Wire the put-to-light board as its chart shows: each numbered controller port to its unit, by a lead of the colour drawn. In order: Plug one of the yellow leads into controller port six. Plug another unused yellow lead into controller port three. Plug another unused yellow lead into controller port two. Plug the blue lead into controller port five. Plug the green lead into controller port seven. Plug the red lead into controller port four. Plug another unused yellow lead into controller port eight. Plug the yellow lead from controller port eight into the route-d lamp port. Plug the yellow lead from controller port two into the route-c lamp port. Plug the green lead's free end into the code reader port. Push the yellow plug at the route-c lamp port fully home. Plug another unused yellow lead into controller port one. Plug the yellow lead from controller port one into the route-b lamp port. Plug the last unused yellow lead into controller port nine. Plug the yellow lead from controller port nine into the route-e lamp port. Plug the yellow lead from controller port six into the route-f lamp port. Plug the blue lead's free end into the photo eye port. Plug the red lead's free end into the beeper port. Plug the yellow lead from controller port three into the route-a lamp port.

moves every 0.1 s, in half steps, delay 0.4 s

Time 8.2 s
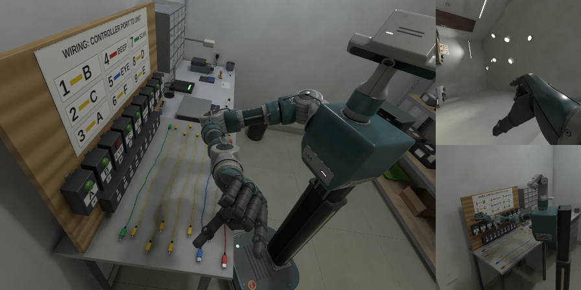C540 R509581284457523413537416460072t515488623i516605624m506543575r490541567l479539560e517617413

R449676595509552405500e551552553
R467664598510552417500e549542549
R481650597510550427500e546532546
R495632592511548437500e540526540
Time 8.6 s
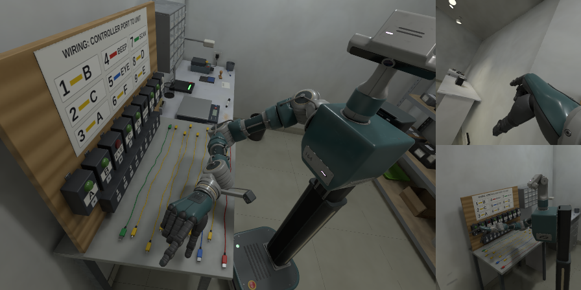C540 R493620297475561425446427459072t515488623i516605624m506543575r490541567l479539560e528634422

R502614584509544449500e536520534
R508594574508538458500e532516530
R511576563508530466500e525512525
R513556549507524476500e519508519
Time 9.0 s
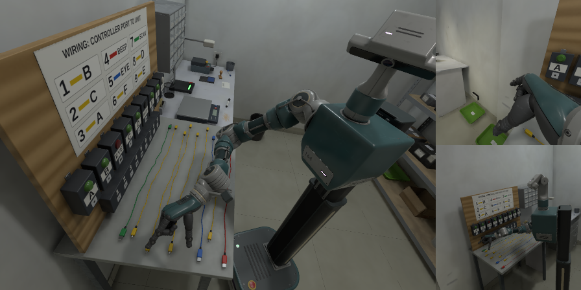C540 R489649314487574434409465479072t515488623i516605624m506543575r490541567l479539560e535640430

R512538533505518484500e513504513
R507520520504510492500e506502508
R504510508502504496500
hold
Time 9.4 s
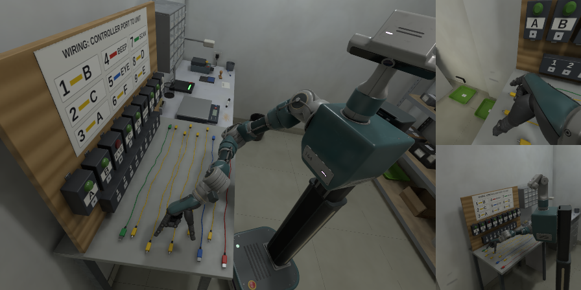C540 R490668330493580440400493502072t515488623i516605624m506543575r490541567l479539560e542644437

hold
hold
hold
hold
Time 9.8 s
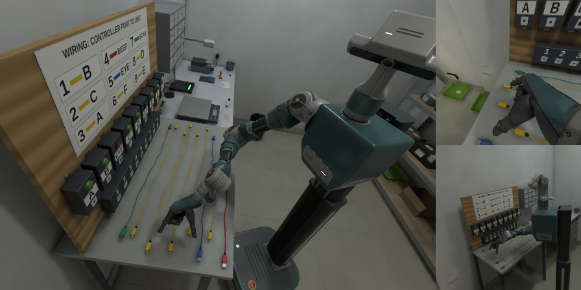C540 R491672333494581442400499509072t515488623i516605624m506543575r490541567l479539560e544644439

R504498498
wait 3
R502510500t500505501i500495501
R502522500498502500500t500511501i500489501
R504524500496502500500t500511501i500488501
R504516498496502500500t500513500i500487500
R502512500t500512500i500487500
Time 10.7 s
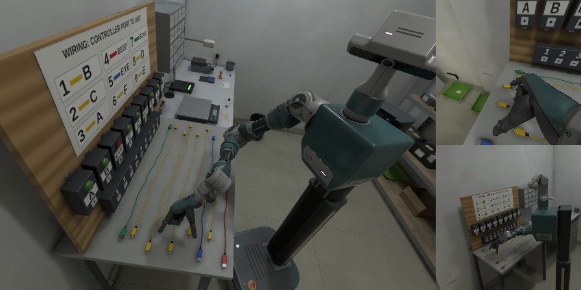C540 R491672333494581442400499509070t515489623i516604624m506543575r490541567l479539560e544645438

Rt500513500i500487500
R502504498t500514500i500487500
Rt500512500i500488500
Rt500510500i500489500
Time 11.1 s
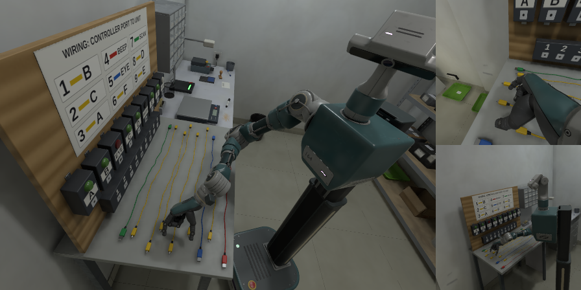C540 R491676333494580440401500510046t515504624i516587625m506543575r490541567l479539560e547646439

R502500500t500509500i500496500
Rt500503500i500496500
Rt500503500i499498500
Rt500503499i500496499m500500499r500500499
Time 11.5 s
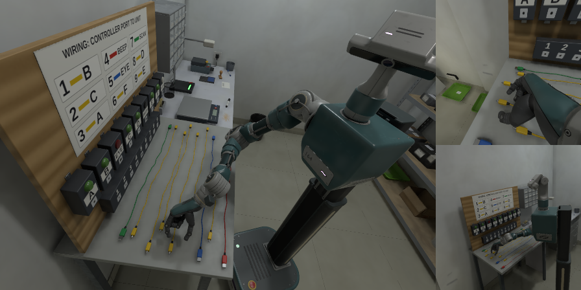C540 R491677333494580440401499510024t515519624i516572625m506543575r490541567l479539560e547647438

Rt501519495i502481495m500500497r500500497l500500498
R502500498t500502500i500498500m500500499r500500499l500500499
R494510492t501515496i502486496m500500499r500500498l500500499
R485524487500498500500t499491503i498510503m500500502r500500501l500500501
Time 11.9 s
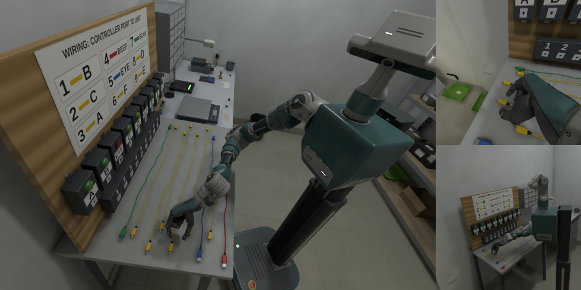C540 R491677333494580440401499510017t515524624i515569625m506543574r490541566l479539560e547647439

R481534485
R481536485500498502500
R485532489500498502500t500496500r500500501
R494528494e498500494
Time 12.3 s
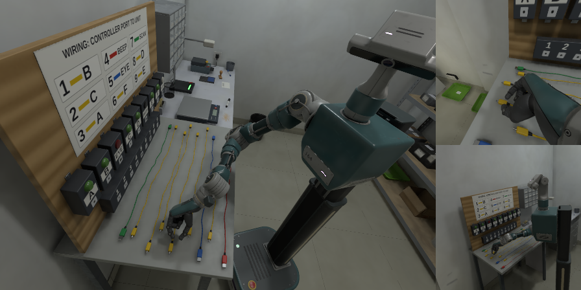C540 R490679332494580440400500510000t516536622i517557623m506543573r490540565l479539559e547647437

R498520498
R500512500
R504506498
R504504500
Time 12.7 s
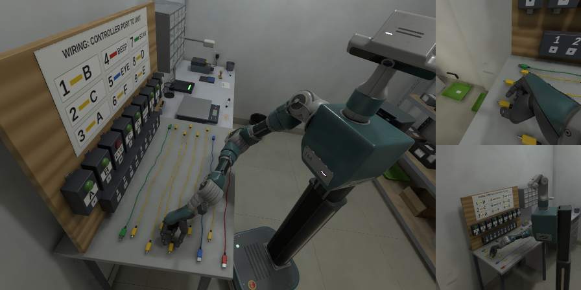C540 R486686330495580440400499508014t515526624i515567626m506543575r490540566l479539559e547648434

hold
hold
hold
R502500498t500504501i500493500
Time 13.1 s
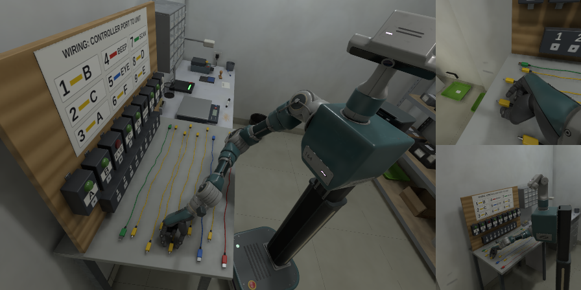C540 R486688330494580440400499508015t515526624i515567626m506543575r490540566l479539559e547648434

hold
Rt500504500i501493499
Rt500506500i501493500
Rt500506500i501494500
Rt500505500
Rt500503499i500496499
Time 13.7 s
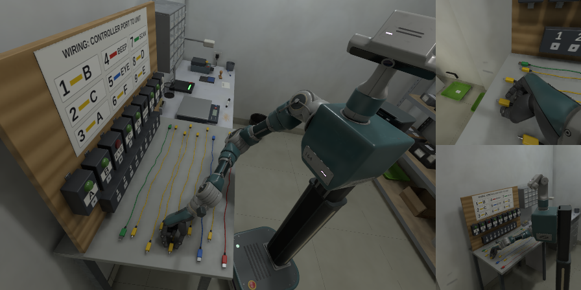C540 R486689330494580440400499508009t515529625i515562626m506543575r490540566l479539559e547648434

Rt501508497i502491496m500500498r500500498l500500499
Rt501514495i502486494m500500497r500500497l501500497
Rt502515495i503486494m500500497
Rt501515495i502486495m500500497r500500497
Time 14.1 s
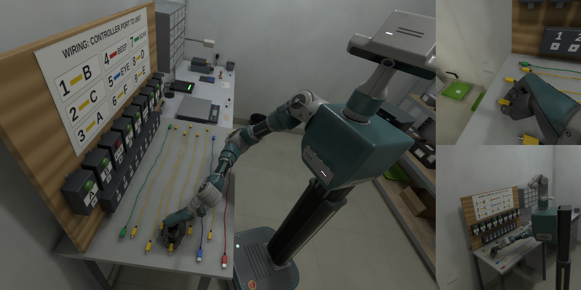C540 R486688330494580440400499508003t515532625i516558626m506543575r490540566l479539559e547648434

Rm500500497r500500497l501500498
R502490500m500500497l501500498
R502476500t502514496m500500497r500500497l500500498
R501464510500504500500m500500497l500500498
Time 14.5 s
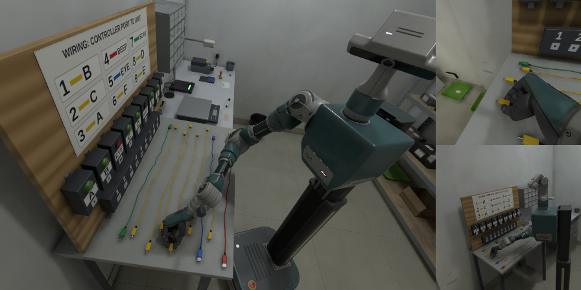C540 R486689330494580440400499508002t515533624i516557625m506543572r490540563l479539557e547648434

R497458526500512500500
R491464549500522500500m500500497r500501497l500501498
R486474569502532500500e514496531
R482484583502536500500e518498533
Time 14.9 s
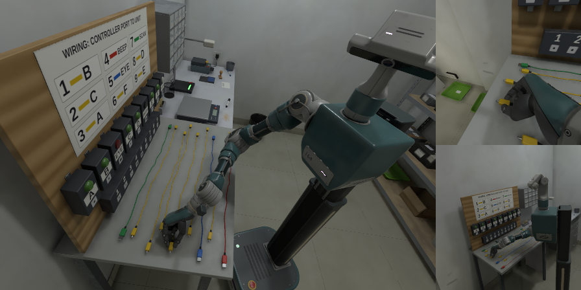C540 R486685331494580440400499509002t515533624i516557626m506544568r490540560l479539554e546647435

R482488585504538502500m500501498r500501499l500501499e520500531
R482488585504540502500e519500527
R482486583504540502500e517498523
R480488585504540502500m500500499r499501499l500501499e515498521
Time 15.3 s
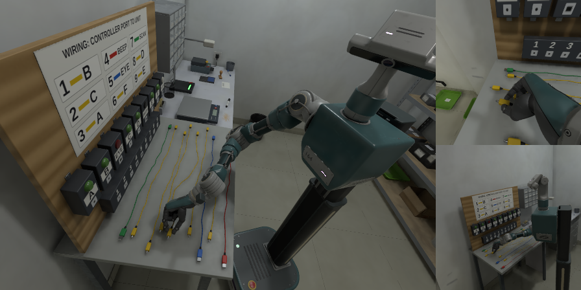C540 R483679344483580443404499529002t515533624i516557626m507544565r490541557l479540552e549647441

R480488585504540502500e513498519
R480488585504540502500e511498517
R480488583502538502500e509496516
R480488583502538502500e507496514
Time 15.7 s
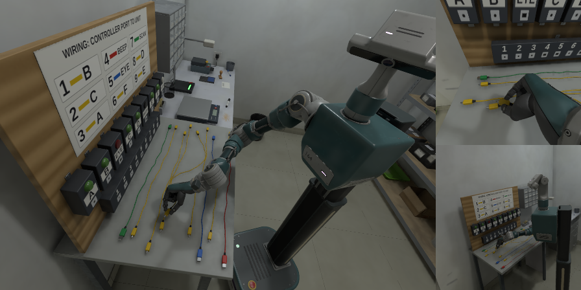C540 R479677360469581451414498551003t515533624i516557626m507545564r490542557l478541552e552647445

R480488585502540502500e507496512
R480486585502540500500e505496510
R480486585500540500500e503494510
R478488585500540500500e501494510
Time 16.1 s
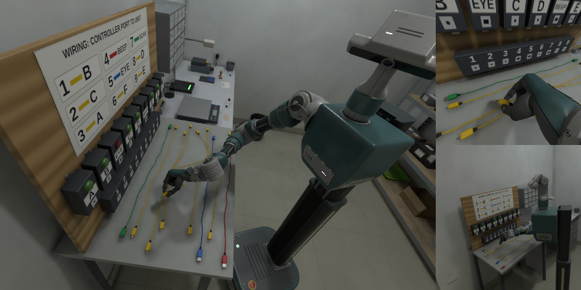C540 R473674380455581464433496575003t515533624i516557626m507545563r490542556l478542551e555646450

R479488587500540500500e498494508
R478488585498538500500e496494508
R478488585498538500500e494494506
R478486585498540500500e492494504
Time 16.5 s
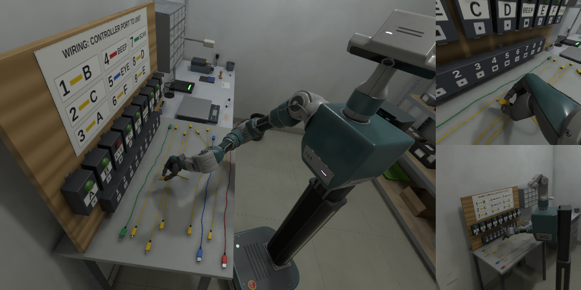C540 R468672398446581478457496590003t515533624i516557626m507545563r490542556l478542551e556645452

R479486587498540500500e488492501
R476486585500538500500e484490499
R474488583500538500500e480490497
R470494570500532500500
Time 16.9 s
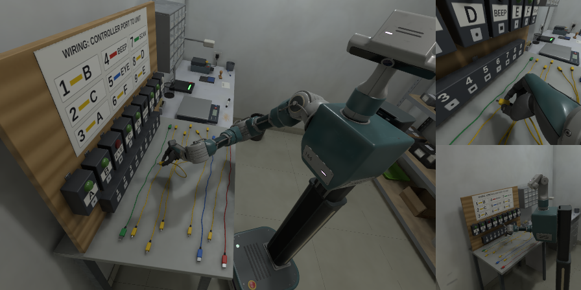C540 R463670417442581492483498599002t515533624i516557626m507545563r490542556l478542551e555644453

R460504548500522500500
R459508524500510500500
R466508510
R480506501
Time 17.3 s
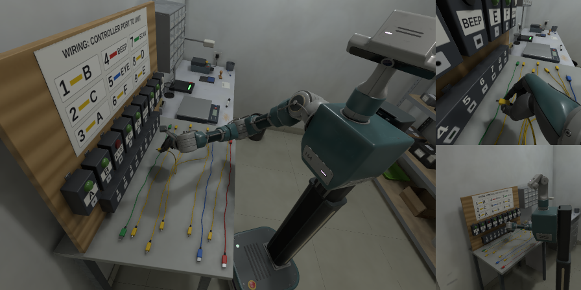C540 R458668433442581505507499600002t515533624i516557626m507545563r490542556l478542551e552642453

R490504499
R494500498
R496500500
hold
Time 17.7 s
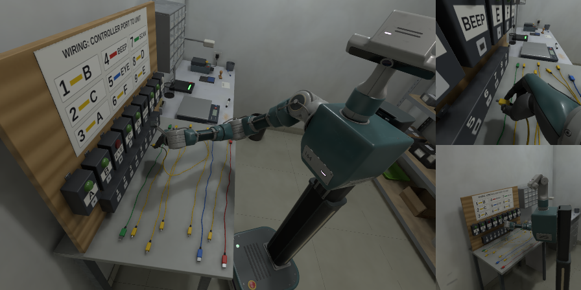C540 R450670438443582508513499599002t515533624i516557626m507545563r490542556l478542551e547641449

hold
R502498498
hold
hold
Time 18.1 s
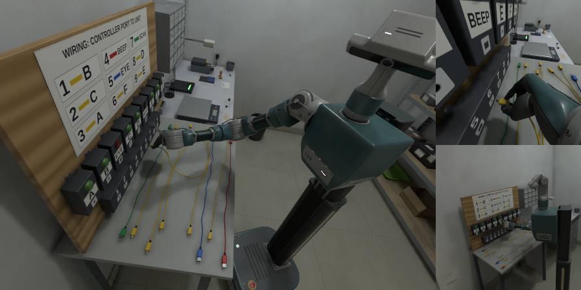C540 R449671438443582508513499599002t515533624i516557626m507545563r490542556l478542551e546641448

R498500500500498500500
R492504502498494500500
R488504503498494500500
R488502503500496500500
R490498499
R492498496
hold
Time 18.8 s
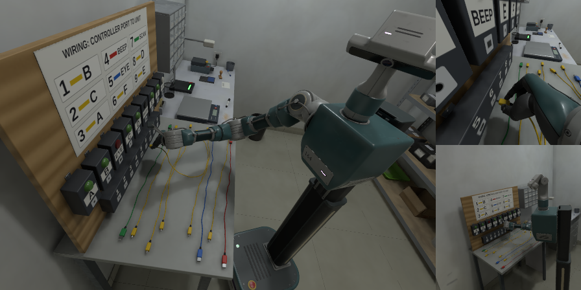C540 R447671438443582506511500599002t515533624i516557626m507545563r490542556l478542551e546641448

R496498498
hold
hold
Rt504514496r500501500
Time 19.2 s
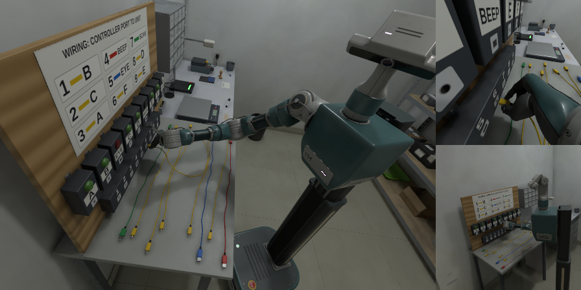C540 R445672438443582506510500600002t514533624i516557626m507545563r490542556l478542551e545641447

R498498496
hold
hold
hold
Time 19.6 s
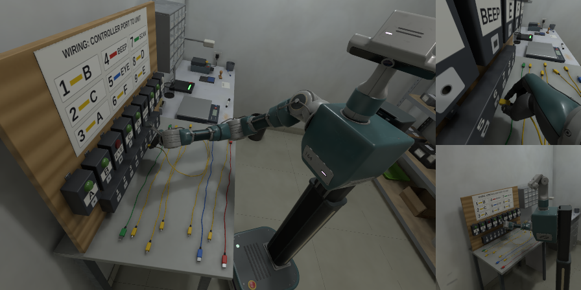C540 R445672438443582506510500600002t514533624i516557626m507545563r490542556l478542551e545640447

R496500496t504517494i503483493
Rt504523491i504477490
R494500496t505524491
R492500496i504476489
hold
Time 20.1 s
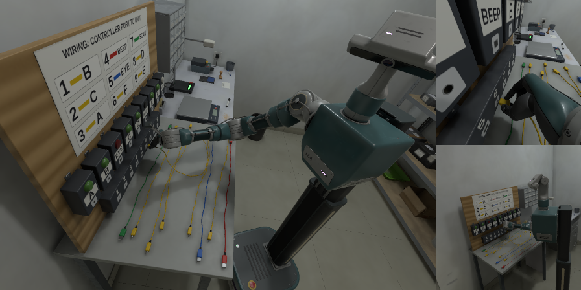C540 R445671438443582506510500600002t515533624i516557626m507545563r490543556l478542551e544640447

R494500494t505522491
hold
hold
R492500492t506528488i504470484
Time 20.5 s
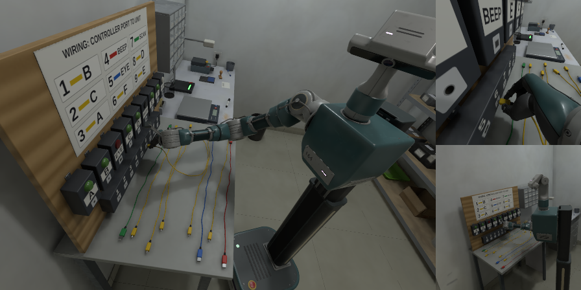C540 R445672438443582506510500599001t514535624i518557626m507545563r490543556l478542551e544640446

R489500491t507529487i505468483
R487502491
Ri506469484
hold
R490500495498498502500
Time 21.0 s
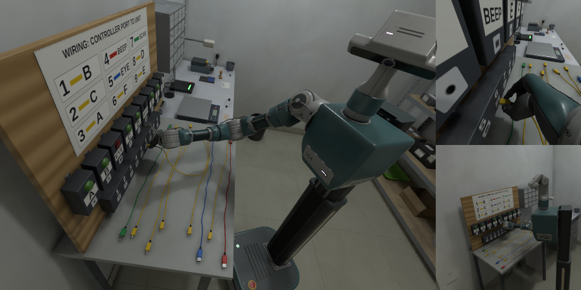C540 R444672438443582506510499599001t514535624i516557626m507545563r490543556l478542551e543640446

hold
hold
hold
R488500493
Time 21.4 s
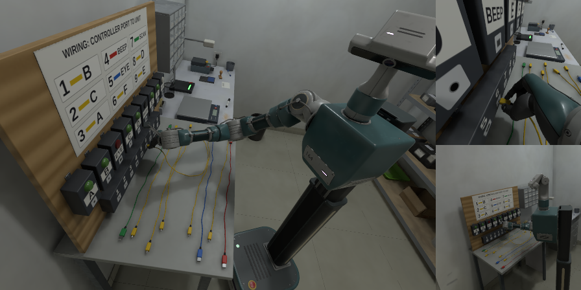C540 R444672438443582506510500599001t515535624i516557626m507545563r490543556l478542551e543640445

R486502493
R484502493
Rt504530486i507468483
hold
hold
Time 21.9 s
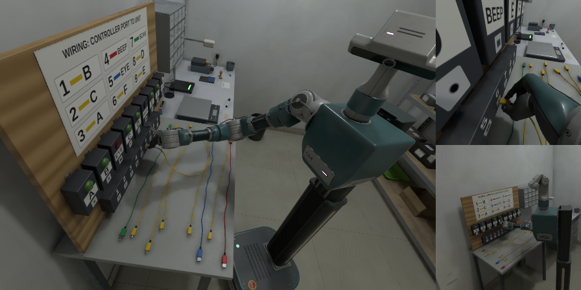C540 R444672438443582506510500599001t515535624i516557626m507545563r490543556l478542551e543640445

hold
R498500496t502515495i503483494
R502500498500500500500t501500500i500499500
R502500498t500499500i500501500
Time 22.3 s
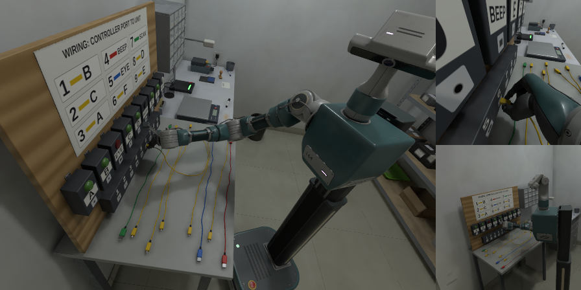C540 R443672438443582506510500599001t514536623i516558626m507545563r490543556l478542551e543640445

Rt500498500i500501500
Rt500498500i500501499
R506494498t500497500i500501499
R516482497t500492500i499508499m500500503r500498503l501498502e503494514
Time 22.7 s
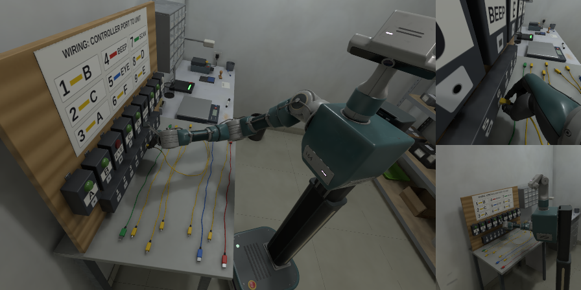C540 R443672438443582506510500599002t514535624i516559626m507545563r490543556l478542551e543640445

R528466495t501493501i500509499m500500505r500497504l500499503
R543454486500496500500i500507500m500497506r500498506l501498506
R557452475500488500500i500501500m500499506l500499504
R561468451500476500500m500500506
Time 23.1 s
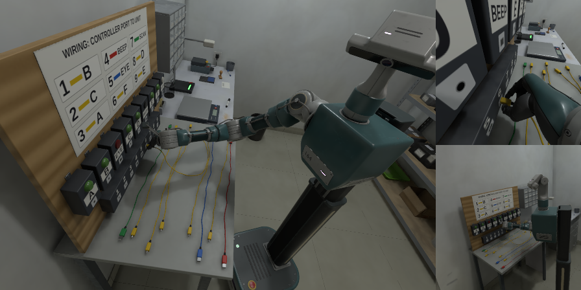C540 R443672438443582506510500599006t514532624i515562626m507545563r490543556l478542551e543640446

R561490433500466500500r500500502l500500502e536506528
R556506419500462500500m500500502r500500502e535506524
R554508419498460500500m499500502r500500502e533506522
R552508419498460500500r500500502l501500501e531506518
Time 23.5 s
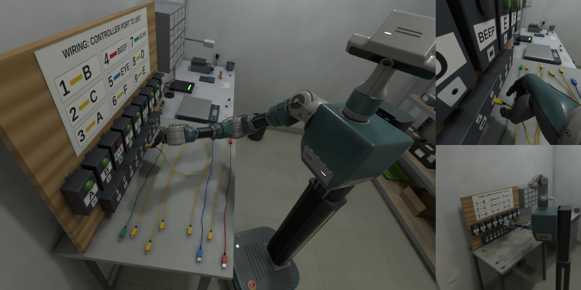C540 R451664435443582504507500600015t515526625i515570625m507543569r490540562l478540556e547640451

R552510419498460502500r500500502l501500501e527504519
R552510419500460502500
R554510419500460500500l500499501
R552508419498460500500
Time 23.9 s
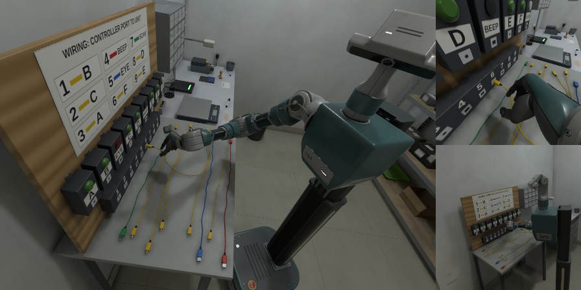C540 R463664418444582487478500598015t515526625i515569625m506543574r490540564l478540558e555642456

R552508419498460500500e515500511
R552508419498460502500e511498509
R552508421498460502500e508498508
R552510419498458500500e508502502
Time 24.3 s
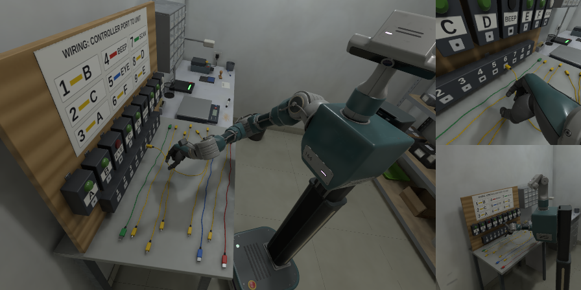C540 R472666403448581474455500589015t515526625i515569625m506543574r490540566l479539559e559643458

R552508419500458500500e504502498
R550508419500460500500e500504496
R550508419498460502500e498504492
R550510417498460500500e495506490
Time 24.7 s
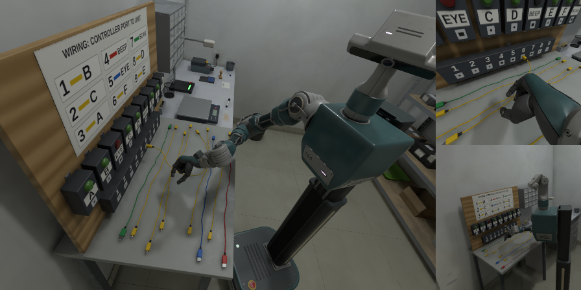C540 R484668384458580458429500571015t515526625i515569625m506543574r490540566l478539559e561643459

R550508417498460500500e493506486
R548508421498462500500e491506484
R546510427498464502500e491504486
R537514442498468502500
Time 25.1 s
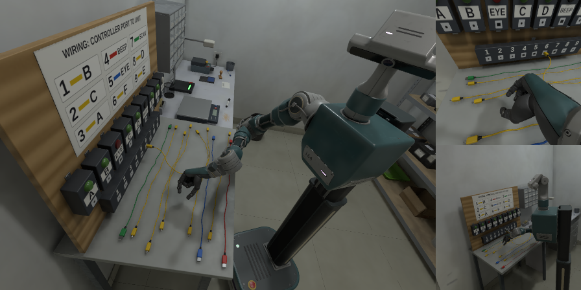C540 R493669369470580449414500551015t515526625i515569625m506543574r490540566l478539559e561644457

R526518459500474500500
R513520479500480500500
R506520492500486500500
R502518500
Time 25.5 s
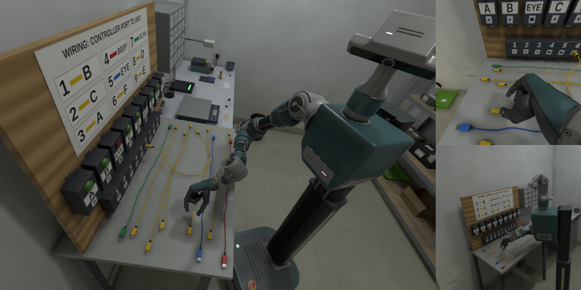C540 R505672351485580442403499523015t515526625i515569625m506543574r490540566l478539559e559646453

R502512500500496500500
hold
R500502498
hold
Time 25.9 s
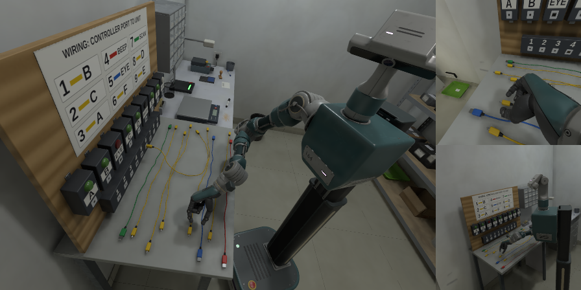C540 R507676347493580440401499511015t515526625i515569625m506543574r490540566l478539559e559645454

hold
hold
R494512498500498500500
R484524497
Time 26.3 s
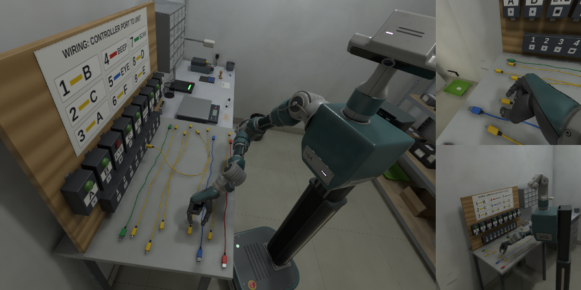C540 R507677347494580440400499509015t515526625i515569625m506543574r490540566l478539559e559645454

R476534495500498500500
R476536493
R484534495
R492528498
R500520500
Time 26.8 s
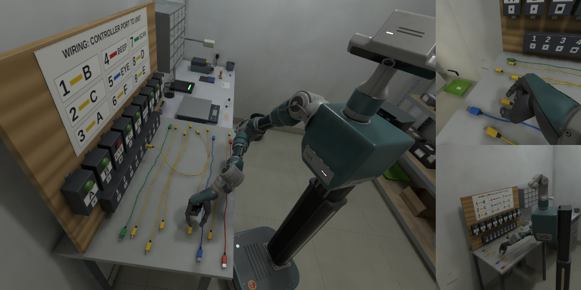C540 R505681347494580440400499508015t515526625i515569625m506543574r490540566l478539559e558646453

R502514500
Re496496504
R500502498
R500500500
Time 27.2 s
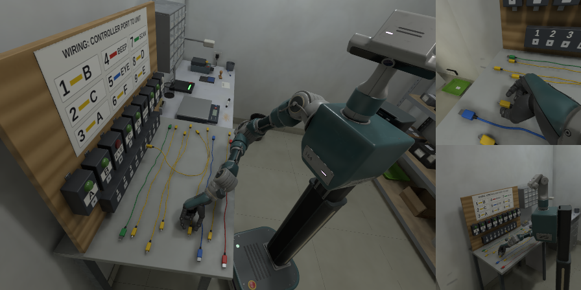C540 R501687347495580440400499508015t515526625i515569625m506543574r490540566l478539559e559647452

R502502498500498500500
hold
hold
hold
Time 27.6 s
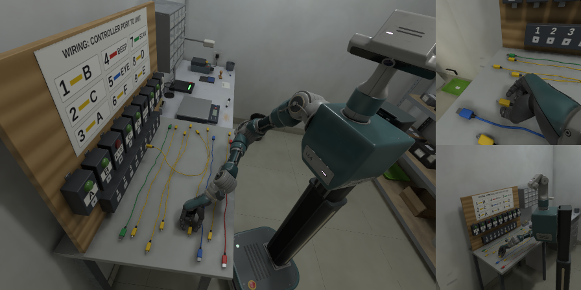C540 R501689347495580440400499508015t515526625i515569625m506543574r490540566l478539559e558647452

Rt500506500i500495500
hold
Rt500506500i500495500
Rt500506500i500495500
Rt500505500i500495500
